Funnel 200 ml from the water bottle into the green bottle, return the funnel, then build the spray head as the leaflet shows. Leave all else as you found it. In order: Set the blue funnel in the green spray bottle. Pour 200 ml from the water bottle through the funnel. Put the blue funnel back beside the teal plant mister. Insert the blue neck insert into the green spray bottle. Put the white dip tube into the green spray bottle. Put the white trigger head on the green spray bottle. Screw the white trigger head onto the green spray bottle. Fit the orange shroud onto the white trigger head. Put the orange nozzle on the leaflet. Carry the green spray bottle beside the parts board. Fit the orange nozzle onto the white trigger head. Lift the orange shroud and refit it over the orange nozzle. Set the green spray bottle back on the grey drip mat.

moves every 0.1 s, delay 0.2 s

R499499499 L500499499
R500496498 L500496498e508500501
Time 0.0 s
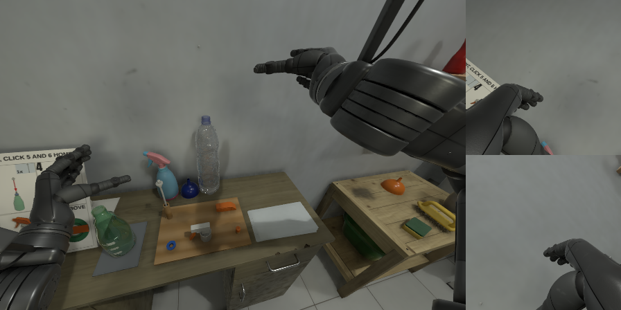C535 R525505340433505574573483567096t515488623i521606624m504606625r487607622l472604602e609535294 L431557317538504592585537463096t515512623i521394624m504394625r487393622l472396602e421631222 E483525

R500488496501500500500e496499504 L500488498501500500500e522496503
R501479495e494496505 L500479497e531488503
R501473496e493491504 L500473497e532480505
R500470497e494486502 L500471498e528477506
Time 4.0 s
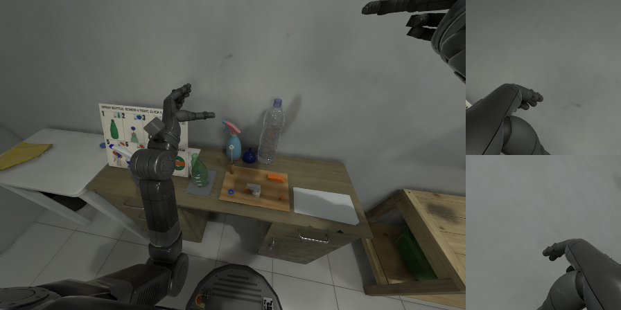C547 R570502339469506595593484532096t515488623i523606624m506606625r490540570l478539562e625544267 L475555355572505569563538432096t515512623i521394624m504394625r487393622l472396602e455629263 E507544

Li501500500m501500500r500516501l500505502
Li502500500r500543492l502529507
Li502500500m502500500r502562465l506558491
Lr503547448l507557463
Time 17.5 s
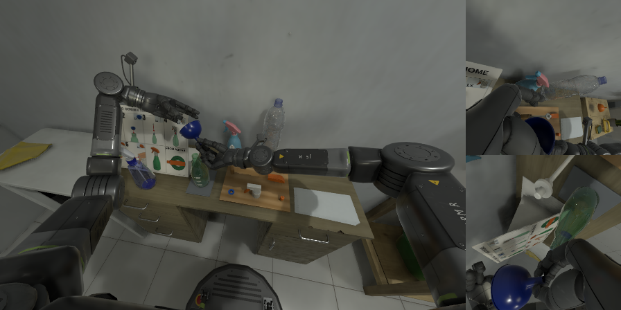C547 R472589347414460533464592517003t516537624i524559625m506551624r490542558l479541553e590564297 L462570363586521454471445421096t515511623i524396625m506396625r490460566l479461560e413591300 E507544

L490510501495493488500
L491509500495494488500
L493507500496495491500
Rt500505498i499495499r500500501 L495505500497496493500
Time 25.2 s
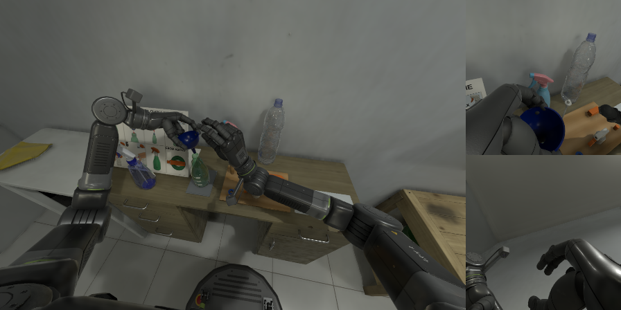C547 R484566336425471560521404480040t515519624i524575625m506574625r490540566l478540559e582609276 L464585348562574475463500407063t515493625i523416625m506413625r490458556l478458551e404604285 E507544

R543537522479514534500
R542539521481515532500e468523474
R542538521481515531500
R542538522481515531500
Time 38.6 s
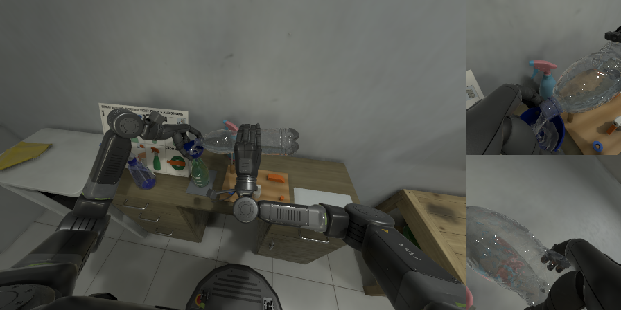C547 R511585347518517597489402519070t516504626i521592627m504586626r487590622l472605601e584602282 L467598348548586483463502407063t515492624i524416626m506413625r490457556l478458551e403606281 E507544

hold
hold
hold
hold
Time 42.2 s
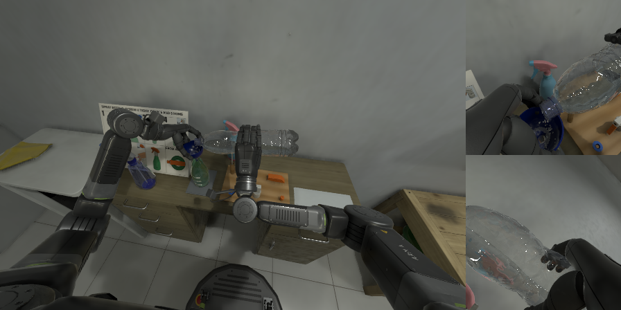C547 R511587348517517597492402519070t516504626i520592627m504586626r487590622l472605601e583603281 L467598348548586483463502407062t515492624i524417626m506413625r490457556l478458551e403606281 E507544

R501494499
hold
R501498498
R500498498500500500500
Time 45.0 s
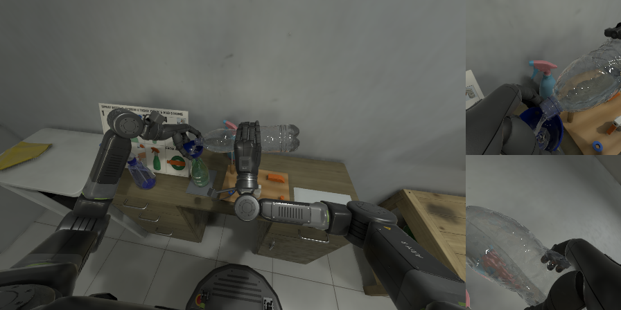C547 R511584348519516597485403519070t516504626i521592627m504586626r487590622l472605601e584601283 L467598348548586483463502407061t514492624i524418626m506413625r490457556l478458551e403606281 E507544

hold
hold
Lt501489500i499504499m500507499
hold
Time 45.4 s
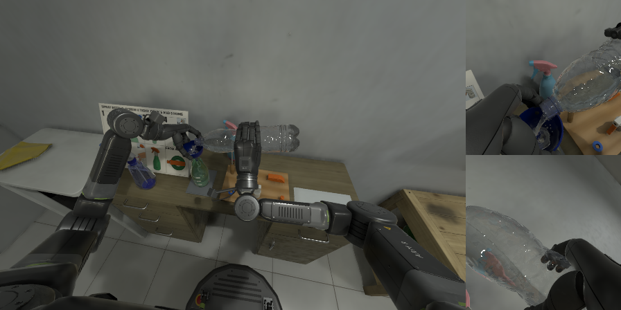C547 R511584348519516597485403519070t516504626i521592627m504586626r487590622l472605601e584601283 L467598348548586483463502407061t514492624i524418626m506413625r490457556l478458551e403606281 E507544

hold
hold
hold
hold
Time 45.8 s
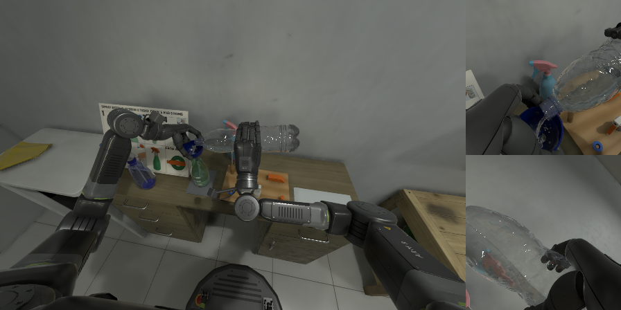C547 R511584348519516597485403519070t516504626i521592627m504586626r487590622l472605601e584601283 L467598348548586483463502407061t515492624i523418625m506414625r490457556l478458551e403606281 E507544

R500498498500500501500
hold
hold
R501498499500500500500
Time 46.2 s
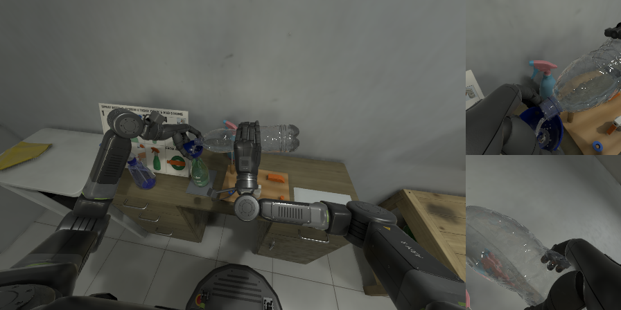C547 R510584348518517597486403519070t516504626i521592627m504586626r487590622l472605601e584601283 L467598348548586483463502407061t515492624i523418625m506414625r490457556l478458551e403606281 E507544

hold
hold
R501498499500500500500
R501497499500500499500
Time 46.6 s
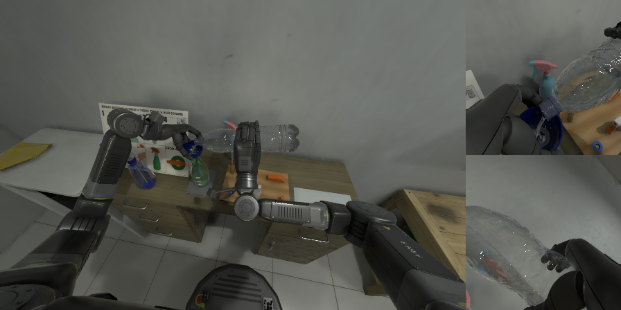C547 R510584348518517597485403519070t516504626i521592627m504586626r487590622l472605601e584601283 L467598348548586483463502407061t515492624i523418625m506414625r490457556l478458551e403606281 E507544

hold
hold
R501498498
R501498498500500500500
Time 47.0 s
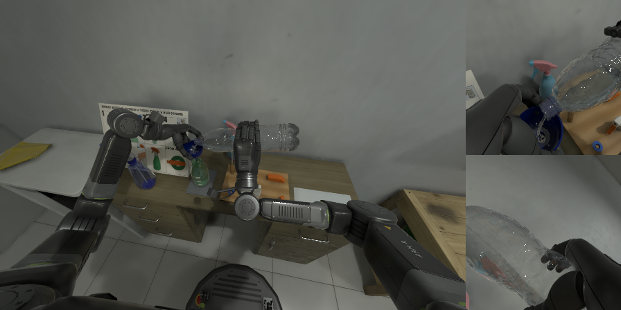C547 R510583348519517597484403520070t516504626i521592627m504586626r487590622l472605601e584600283 L467598348548586483463502407061t515492624i523418625m506414625r490457556l478458551e403606281 E507544

R501498499
R501498499500500499500
hold
R501498499
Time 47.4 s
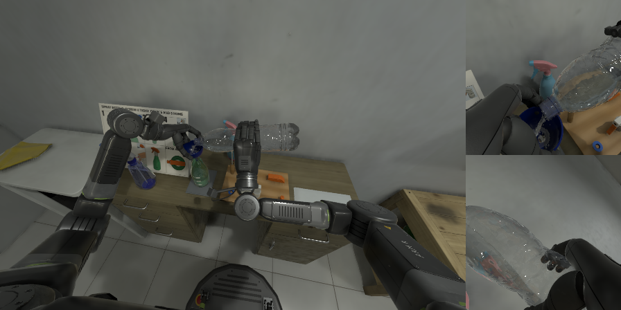C547 R510583348519516597483403520070t516504626i521592627m504586626r487590622l472605601e584600283 L467598348548586483463502407061t515492624i523418625m506414625r490457556l478458551e403606281 E507544

R501497499
R501498499
R502502498500500503500
R503508498501500506500
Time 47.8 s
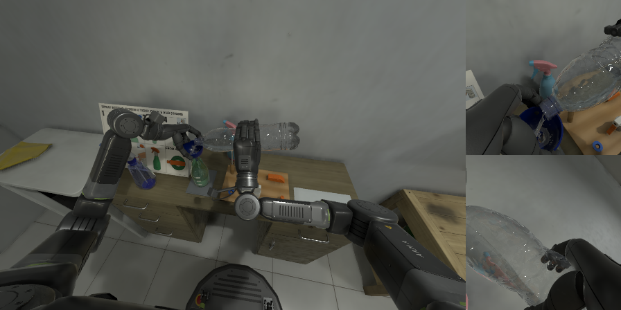C547 R510582348519516597483403520070t516504626i521592627m504586626r487590622l472605601e585600284 L467598348548586483463502407061t515492624i523418625m506414625r490457556l478458551e403606281 E507544

R503512498501500509500
R503514498501500511500
R502509498501500508500
R502503499
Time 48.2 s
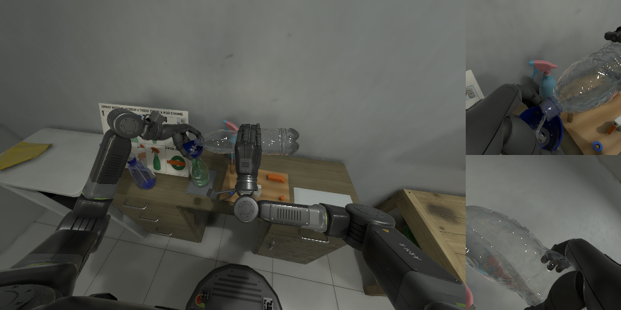C547 R511587348517517597493402519070t516504626i521592627m504586626r487590622l472605601e583604281 L467598348548586483463502407061t515492624i523418625m506414625r490457556l478458551e403606281 E507544

Lt499489500i500504500
hold
hold
hold
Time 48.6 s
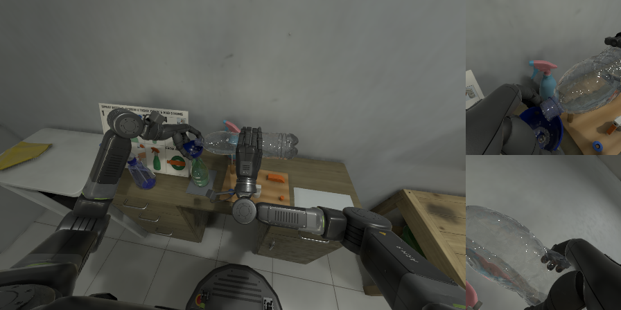C547 R511588348516517597496402518070t516504626i520592627m504586626r487590622l472605601e583604281 L467598348548586483463502407061t514492624i524418625m506413625r490457556l478458551e403606281 E507544

hold
hold
hold
hold
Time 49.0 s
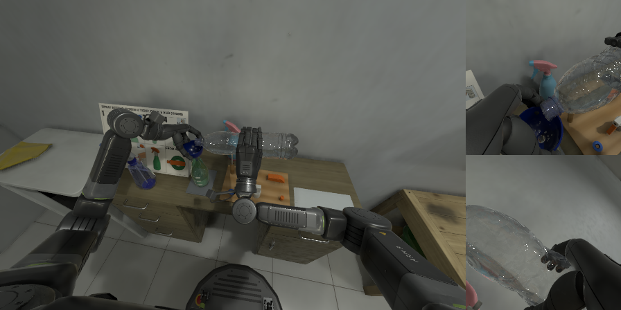C547 R511588348516517597496402518070t516504626i520592627m504586626r487590622l472605601e583604281 L467598348548586483463502407061t514492624i524418625m506413625r490457556l478458551e403606281 E507544

hold
hold
hold
hold
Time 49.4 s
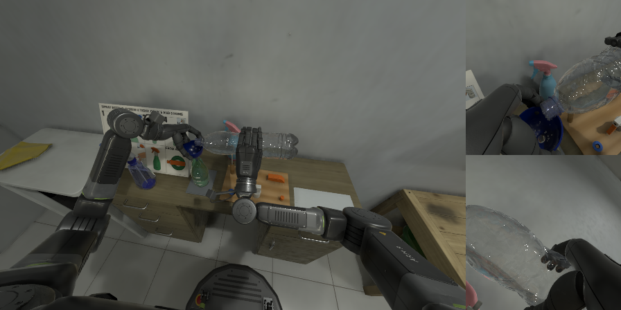C547 R511588348516517597496402518070t516504626i520592627m504586626r487590622l472605601e583604281 L467598348548586483463502407061t514492624i524418625m506413625r490457556l478458551e403606281 E507544

hold
hold
hold
hold
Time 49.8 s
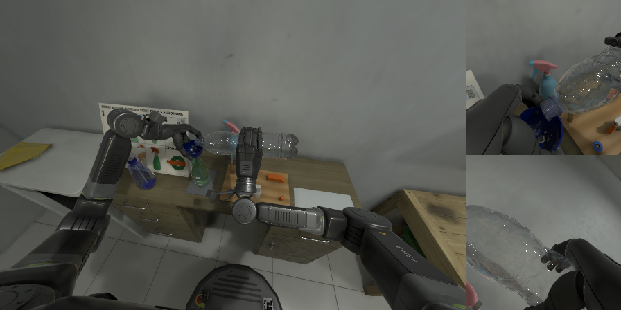C547 R511588348516517597496402518070t516504626i520592627m504586626r487590622l472605601e583604281 L467598348548586483463502407061t514492624i524418625m506413625r490457556l478458551e403606281 E507544

Lt501489500
hold
hold
hold
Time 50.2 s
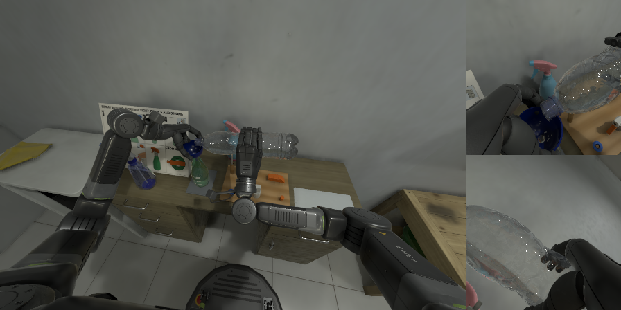C547 R511588348516517597496402518070t516504626i520592627m504586626r487590622l472605601e583604281 L467598348548586483463502407061t514492624i524418625m506413625r490457556l478458551e403606281 E507544

hold
hold
hold
hold
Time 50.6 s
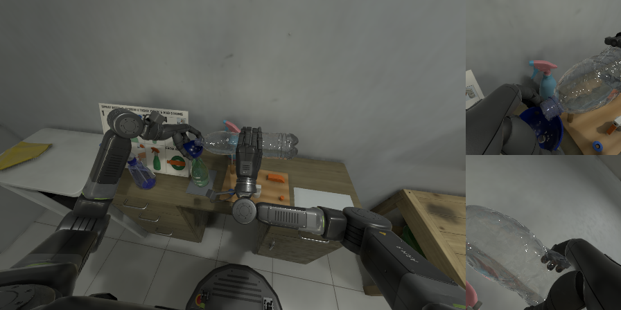C547 R511588348516517597496402518070t516504626i520592627m504586626r487590622l472605601e583604281 L467598348548586483463502407061t515492625i524418625m506413625r490457556l478458551e403606281 E507544

hold
hold
hold
hold
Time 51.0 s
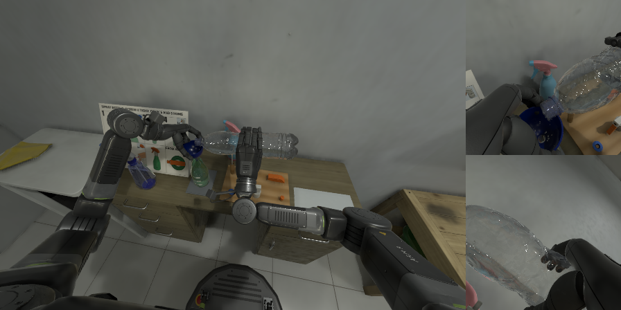C547 R511588348516517597496402518070t516504626i520592627m504586626r487590622l472605601e583604281 L467598348548586483463502407061t515492625i524418625m506413625r490457556l478458551e403606281 E507544

hold
hold
hold
hold
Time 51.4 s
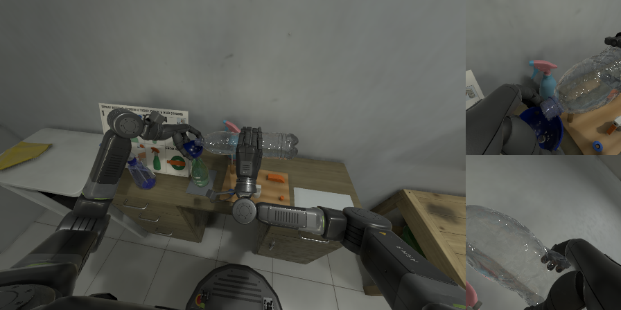C547 R511588348516517597496402518070t516504626i520592627m504586626r487590622l472605601e583604281 L467598348548586483463502407061t515492625i524418625m506413625r490457556l478458551e403606281 E507544

hold
hold
hold
hold
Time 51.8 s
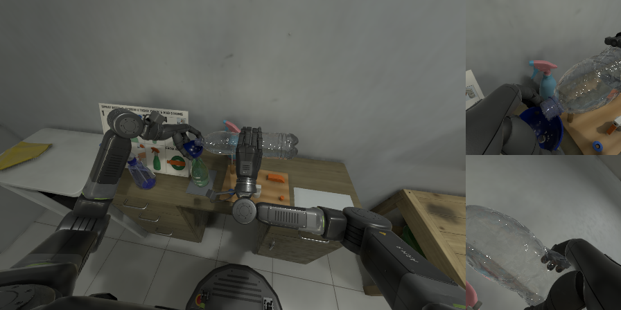C547 R511588348516517597496402518070t516504626i520592627m504586626r487590622l472605601e583604281 L467598348548586483463502407061t515492625i524418625m506413625r490457556l478458551e403606281 E507544

hold
hold
hold
hold
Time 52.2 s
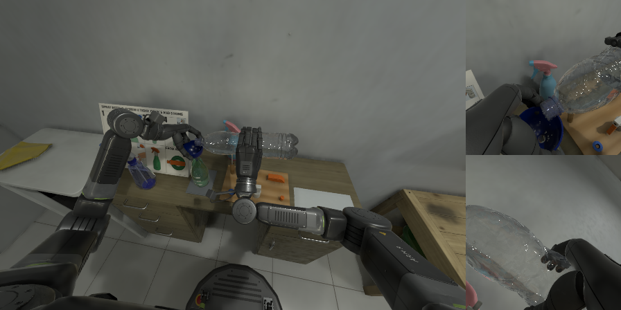C547 R511588348516517597496402518070t516504626i520592627m504586626r487590622l472605601e583604281 L467598348548586483463502407061t515492625i524418625m506413625r490457556l478458551e403606281 E507544

hold
hold
hold
hold
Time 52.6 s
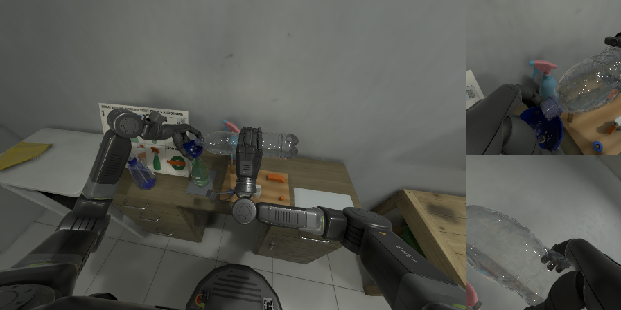C547 R511588348516517597496402518070t516504626i520592627m504586626r487590622l472605601e583604281 L467598348548586483463502407061t515492625i524418625m506413625r490457556l478458551e403606281 E507544

R500494499500500497500e503494504
R500489499499500494500
R500487499499500493500
R499490498499500494500
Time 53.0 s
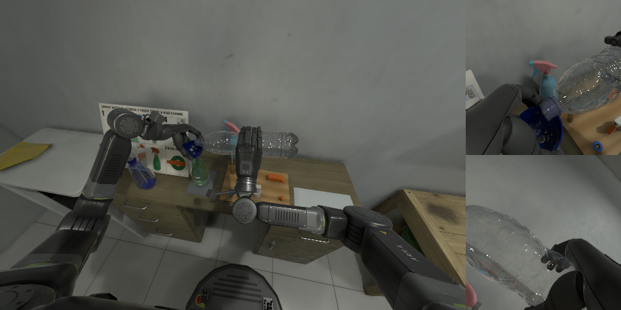C547 R511587348517517597492402519070t516504626i520592627m504586626r487590622l472605601e583603282 L467598348548586483463502407061t515492625i524418625m506413625r490457556l478458551e403606281 E507544

R499492498500500495500
R500493499500500496500
R500494499
R500496499500500499500
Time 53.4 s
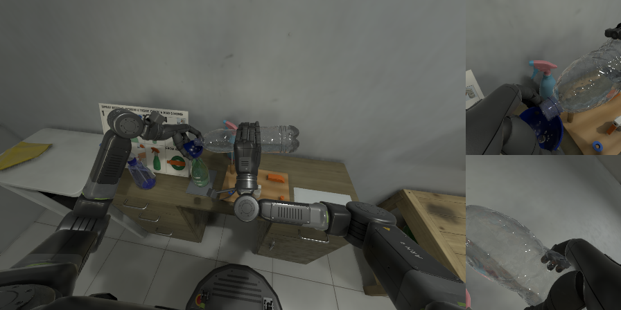C547 R511584348519516597485403519070t516504626i520592627m504586626r487590622l472605601e584601283 L467598348548586483463502407061t515492625i524418625m506413625r490457556l478458551e403606281 E507544

hold
R501498499500500499500
R501497499
hold
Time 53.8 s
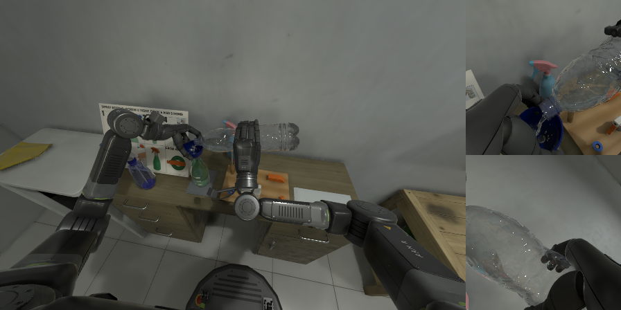C547 R510583348519516597483403520070t516504626i520592627m504586626r487590622l472605601e584600283 L467598348548586483463502407061t515492625i524418625m506413625r490457556l478458551e403606281 E507544

hold
R501498498500500500500
hold
R501498499
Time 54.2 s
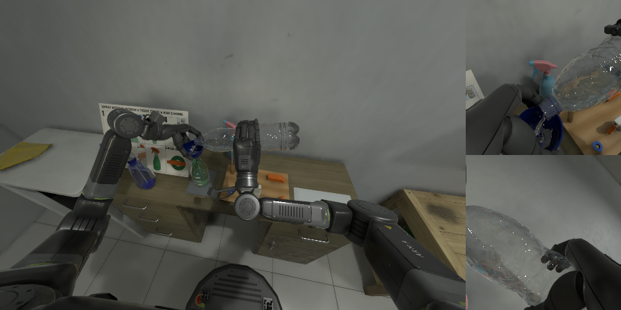C547 R510582348519516597482404520070t516504626i520592627m504586626r487590622l472605601e584600284 L467598348548586483463502407061t515492625i524418625m506413625r490457556l478458551e403606281 E507544

R501498499500500500500
hold
R502502498500500502500
R503507498501500506500
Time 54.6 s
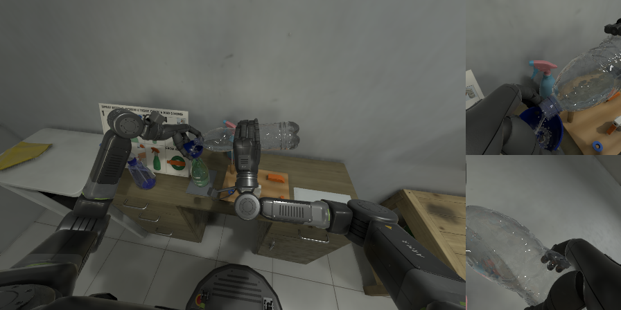C547 R510582348519516597482404520070t516504626i520592627m504586626r487590622l472605601e585600284 L467598348548586483463502407061t515492625i524418625m506413625r490457556l478458551e403606281 E507544

R504513498501500509500
R503514499501500511500
R502509499501500508500
hold
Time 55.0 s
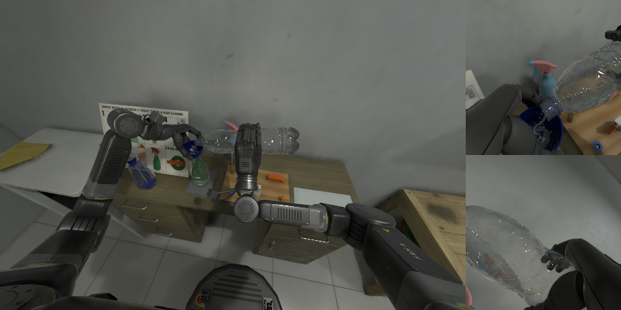C547 R511587348517517597492402519070t516504626i520592627m504586626r487590622l472605601e583603281 L467598348548586483463502407061t515492625i524418625m506413625r490457556l478458551e403606281 E507544

hold
hold
hold
hold
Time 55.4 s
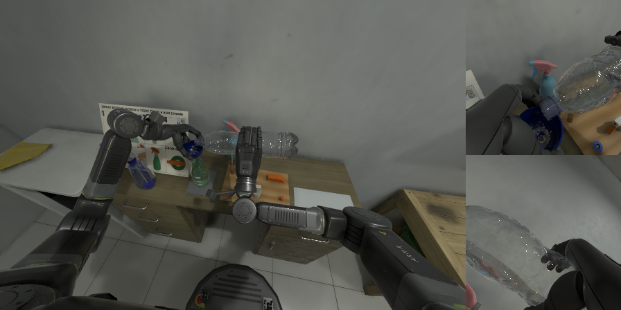C547 R511588348517517597495402518070t516504626i520592627m504586626r487590622l472605601e583604281 L467598348548586483463502407061t515492625i524418625m506413625r490457556l478458551e403606281 E507544

hold
hold
hold
hold
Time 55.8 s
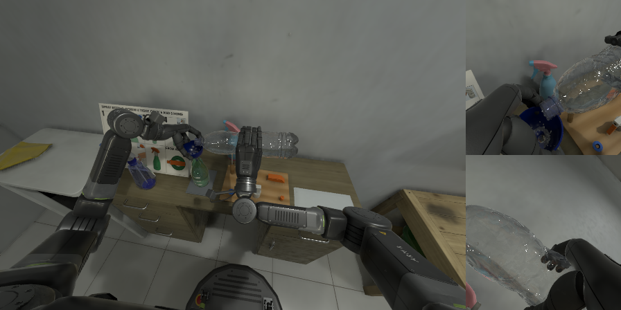C547 R511588348517517597495402518070t516504626i520592627m504586626r487590622l472605601e583604281 L467598348548586483463502407061t515492625i524418625m506413625r490457556l478458551e403606281 E507544

hold
hold
hold
hold
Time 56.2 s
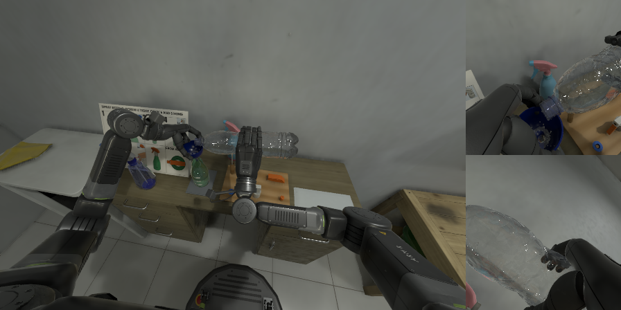C547 R511588348517517597495402518070t516504626i520592627m504586626r487590622l472605601e583604281 L467598348548586483463502407061t515492625i524418625m506413625r490457556l478458551e403606281 E507544

hold
hold
hold
hold
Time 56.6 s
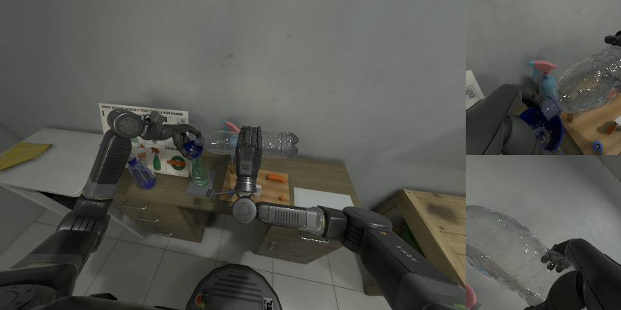C547 R511588348517517597495402518070t516504626i520592627m504586626r487590622l472605601e583604281 L467598348548586483463502407061t515492625i524418625m506413625r490457556l478458551e403606281 E507544

hold
hold
hold
hold
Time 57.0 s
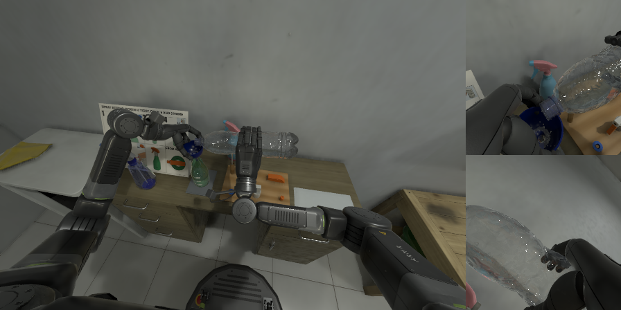C547 R511588348517517597495402518070t516504626i520592627m504586626r487590622l472605601e583604281 L467598348548586483463502407061t515492625i524418625m506413625r490457556l478458551e403606281 E507544

hold
hold
hold
hold
